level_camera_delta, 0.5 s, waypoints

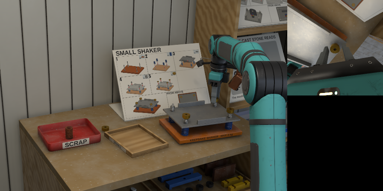R 317 657 1688, 0 100 0, 39 0 92, 43. Camera 762, 1 36 93, 100 -3 0

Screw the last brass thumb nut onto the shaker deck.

R450459509500475500500
